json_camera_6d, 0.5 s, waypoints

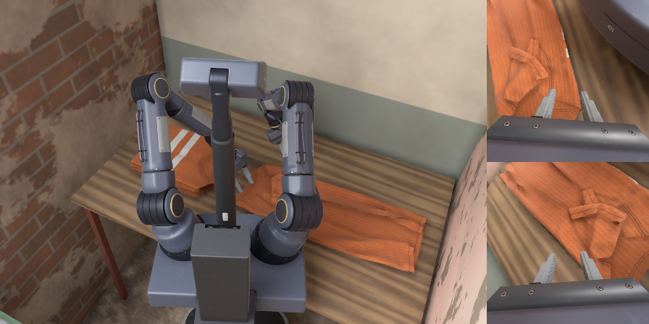R 187 -37 1732, 42 82 39, -87 48 -7, 44. L 6 83 1635, 44 80 41, -74 58 -33, 43. Base. Camera 1340, 0 -70 -71
{"right": {"position": [0.187, -0.037, 1.732], "rotation": [0.242, 0.315, -0.918, -0.874, 0.481, -0.066], "gripper": 0.044}, "left": {"position": [0.006, 0.083, 1.635], "rotation": [0.505, 0.164, -0.847, -0.745, 0.579, -0.332], "gripper": 0.043}, "base": [0.000, 0.000, 0.000]}

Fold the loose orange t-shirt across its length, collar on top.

{"right": {"position": [0.099, -0.036, 1.786], "rotation": [0.561, -0.149, -0.814, -0.554, 0.663, -0.503], "gripper": 0.047}, "left": {"position": [-0.019, 0.103, 1.664], "rotation": [0.625, -0.221, -0.749, -0.481, 0.646, -0.593], "gripper": 0.046}, "base": [0.000, 0.000, 0.000]}
